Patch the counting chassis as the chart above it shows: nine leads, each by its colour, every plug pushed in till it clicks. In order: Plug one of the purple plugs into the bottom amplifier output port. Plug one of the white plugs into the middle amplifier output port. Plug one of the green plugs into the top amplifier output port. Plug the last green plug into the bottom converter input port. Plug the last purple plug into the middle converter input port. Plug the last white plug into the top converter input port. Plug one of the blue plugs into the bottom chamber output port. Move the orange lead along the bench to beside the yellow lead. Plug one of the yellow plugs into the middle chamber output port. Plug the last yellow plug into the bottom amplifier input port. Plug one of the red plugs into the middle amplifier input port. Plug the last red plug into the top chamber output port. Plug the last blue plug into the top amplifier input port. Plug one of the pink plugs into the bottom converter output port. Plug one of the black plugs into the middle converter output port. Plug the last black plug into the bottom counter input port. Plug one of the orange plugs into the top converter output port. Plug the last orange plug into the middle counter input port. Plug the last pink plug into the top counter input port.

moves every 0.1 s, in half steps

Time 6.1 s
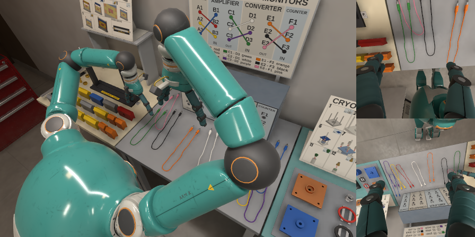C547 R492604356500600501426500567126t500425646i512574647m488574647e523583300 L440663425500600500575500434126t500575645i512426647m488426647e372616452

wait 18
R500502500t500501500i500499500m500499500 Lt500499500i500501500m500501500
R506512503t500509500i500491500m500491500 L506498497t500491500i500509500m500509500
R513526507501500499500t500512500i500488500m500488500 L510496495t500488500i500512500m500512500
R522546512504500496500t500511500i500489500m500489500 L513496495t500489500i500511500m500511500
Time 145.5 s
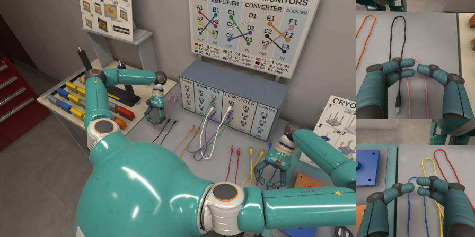C547 R564700342458577453418490557004t500489629i512510631m488510631e597635299 L448705434476578442413510549003t500511629i512490631m488490631e395636444

R511516520 L522498521
R503506508
hold
hold
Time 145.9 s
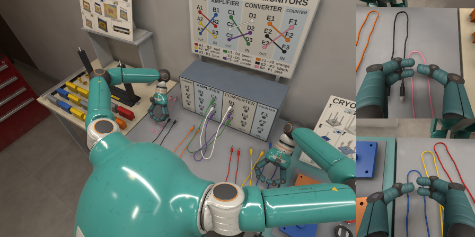C547 R566702345458578453418490557004t500489629i512510631m488510631e597636301 L451704436476578442413510549003t500511629i512490631m488490631e398637445

L500500500
R499502496 L498502497
R496506488 L493506491
R493514478 L483512482
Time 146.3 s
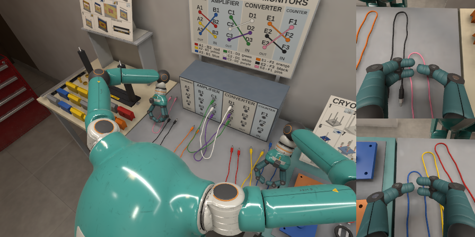C547 R565703343458578453418490557004t500489629i512510631m488510631e597636300 L450705435476578442413510549003t500511629i512490631m488490631e397637445

R488522466502500499500 L474518474
R487528464 L473524473
R489530470 L477528477
R495530481 L486526486
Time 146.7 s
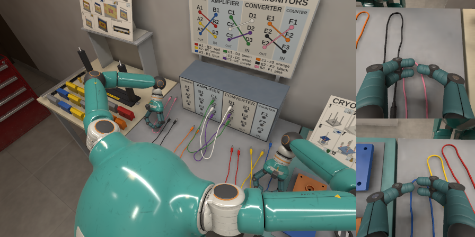C547 R563709337459579454418490557004t500489629i512510631m488510631e597637295 L445710430476578442413510549003t500511629i512490631m488490631e392638443

R498524491 L494522492
R499516498 L498516497
R500510500 L500510500
R500506500
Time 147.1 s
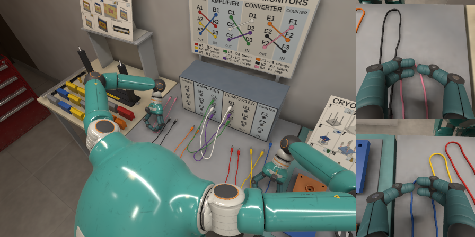C547 R562712336459578454418490557004t500489629i512510631m488510630e597638295 L444713429476578442413510549003t500511629i512490631m488490630e392640443

hold
hold
R502504499 L497504500
R499504496m500501502 L496504498
R495504491 L491504492m500499501
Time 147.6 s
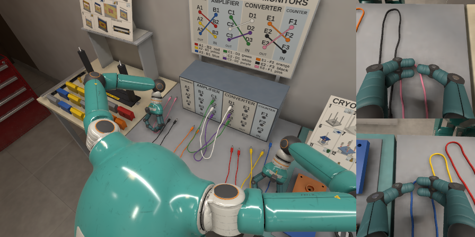C547 R562713335459579454418490557004t500489629i512510631m488509629e597638295 L444713429476578442413510549003t500511629i512490631m488491630e392639443

R493502485498500501500 L486504486
R488502479 L478502479
R486502476m500502503 L472502474500500500500m500498503
R483502472 L467504468
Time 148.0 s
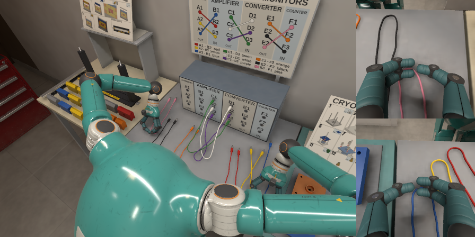C547 R560713331459579454418490557003t500489629i512510631m488509629e597637292 L439714424477579443413510549003t500511629i512490631m488491629e387638441

R482502468m500503504 L464504465e468482485
R482502468 L463504463
R482504468 L462504461m500497504
R482504468m500503504 L462504461
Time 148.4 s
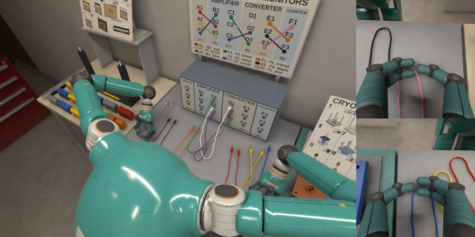C547 R557713326459579454418490557003t500489629i512510631m488509630e596635287 L432714417477579443413510549003t500511629i512490631m488491629e380635438

R481504467m500504504 L461504464m500496504
R482504468 L461504464m500496505
R481504469 L462504461
R479504468m500505505 L463504463m500496505
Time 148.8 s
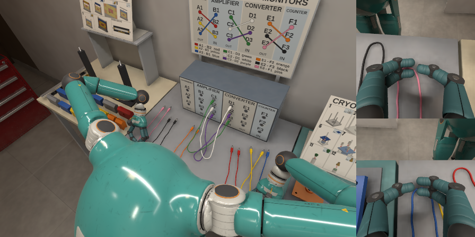C547 R553713319459579454418490557003t500489629i512510631m488509630e595633283 L425713410477579443413510549003t500511629i512490631m488491629e374632433

R481504467 L463504463
R484504470 L464506465m500496505
R485504471m500505505 L465506466m500495505
R487504477m500506505 L473506473
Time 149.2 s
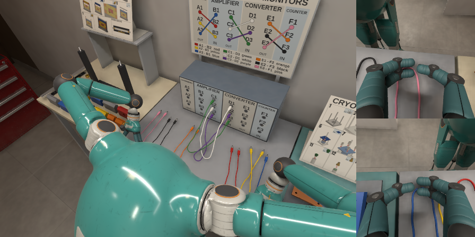C547 R550713313459579454418490557003t500489629i512510631m488509630e593631278 L418713402477579443413510549003t500511629i512490631m488491630e368629429

R490504485 L481506482
R494504489 L490506490
Lm500495506
L496506495
hold
Lm500494506
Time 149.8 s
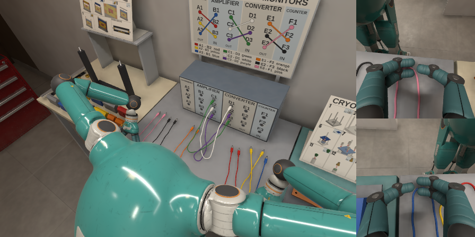C547 R548713311459579454418490557004t500489629i512510631m488510630e593630277 L416713400477579443413510549003t500511629i512490631m488491630e366628427

hold
L495498497
L495492497
R499498498 L498484497
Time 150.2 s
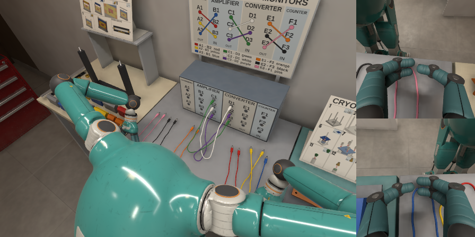C547 R548713311459579454418490557004t500489629i512510631m488510631e593630277 L415712400477578443413510549005t500511629i512490631m488486635e366628426

R499488498t500496500i500505500m500510505 L502478499t500504501i500496500m500493502
R499470498t500493500i500507500m500513503 L501482502t500507501i500493500m500496497
R500448500m500506499 L500488500t500507500i500493500m500498495
R501428502i500504500m500500496 L500494500
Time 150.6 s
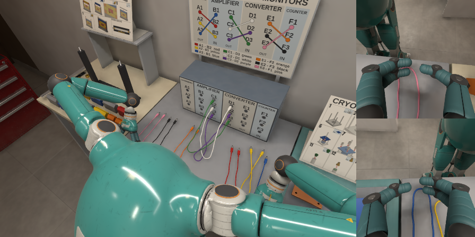C547 R548706311459578454418490557017t500484630i512515631m488521634e591627275 L415709400476578442413510549015t500516630i512485631m488482633e365626425

R502418503m500496496 L504498499m500501498
R508422507502500499500 L520496497504500499500
R516438510503500498500 L542490492506500498500
R525462516506502495500 L567484488508502497500
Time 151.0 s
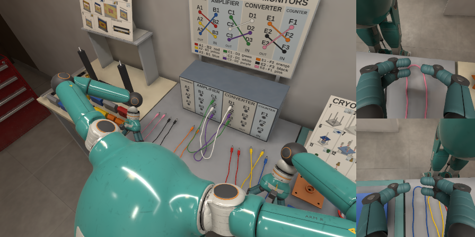C547 R550690313460580455418490557018t500482629i512517631m488517631e588620269 L420707399477580444413509549018t500518629i512483631m488483631e367627428

R532484521508502494500 L586482486511500494500e559516545
R534496524508502491500 L596480482512500493500
R537498524510502490500 L599478483512500493500
R537500524511502491500 L600478482512500493500
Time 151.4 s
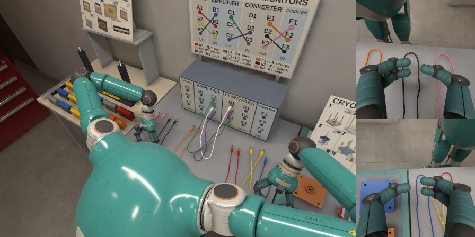C547 R557688318464585462419492557018t500482629i512517631m488517631e587619269 L440703396480585452414509551018t500518629i512483631m488483631e382631438

R537500524511502491500 L600478482512500493500
R537500524511502488500 L600478482512500493500
R537500524511502488500 L600478482512498493500e607498525
R536500523511502491500 L600478482512500493500e611492517
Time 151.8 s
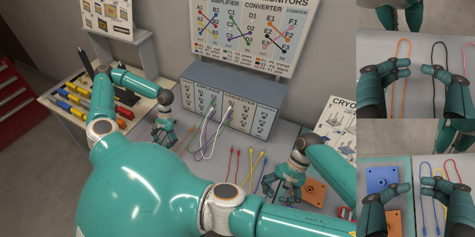C547 R567688324471591470419493558018t500482629i512517631m488517631e587619268 L465698392485591462415508552018t500518629i512483631m488483631e405633446

R536500523511502491500 L600478482512500493500e609490508
R537498524513502490500 L600478482512500493500e607490499
R536498525513502490500 L600478482512500493500e603484492
R536500525510502490500 L599480480512500493500
